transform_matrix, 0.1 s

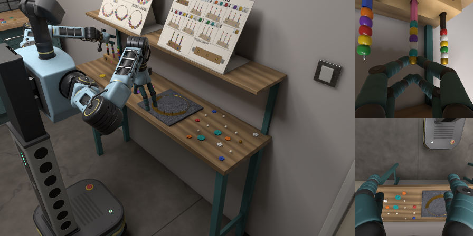R 251 -350 1072, 0 0 -100, 0 100 0, 112, tips 19 -66 131, 19 66 131, -19 66 131, -19 -66 131. L 635 486 973, 81 34 -48, -39 92 0, 6, tips 19 10 130, 19 -13 131, -19 -5 130, -19 4 131. Base. Camera -330 -1190 1706, 55 60 -58, 74 -67 1
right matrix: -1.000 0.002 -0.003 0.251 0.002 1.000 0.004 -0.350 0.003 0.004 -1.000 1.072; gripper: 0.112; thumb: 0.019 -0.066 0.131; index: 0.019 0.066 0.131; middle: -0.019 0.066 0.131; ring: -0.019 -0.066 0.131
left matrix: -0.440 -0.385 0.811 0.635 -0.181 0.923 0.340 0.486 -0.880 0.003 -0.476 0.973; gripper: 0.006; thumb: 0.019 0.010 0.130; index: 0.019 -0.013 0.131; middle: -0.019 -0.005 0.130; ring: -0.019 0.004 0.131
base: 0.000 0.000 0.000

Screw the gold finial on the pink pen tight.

left matrix: -0.464 -0.237 0.854 0.635 -0.110 0.972 0.209 0.486 -0.879 0.003 -0.476 0.973; gripper: 0.000; thumb: 0.019 -0.011 0.118; index: 0.019 0.022 0.108; middle: -0.019 0.025 0.108; ring: -0.019 -0.027 0.107
